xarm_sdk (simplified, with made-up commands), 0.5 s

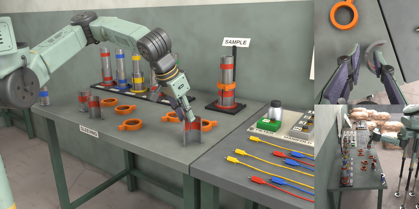R 599 -295 85, 41 -11 -91, -32 -95 -3, 23. Base. Camera -59 -757 412, 71 62 -34, 65 -76 -5
arm.set_servo_cartesian([598.6, -294.5, 85.0, -178.4, -25.1, -19.2])
arm.set_gripper_position(166)
base.move(0.0, 0.0, 0.0)

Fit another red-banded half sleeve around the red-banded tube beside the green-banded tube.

arm.set_servo_cartesian([599.0, -294.6, 77.5, -178.4, -25.1, -18.7])
arm.set_gripper_position(3)
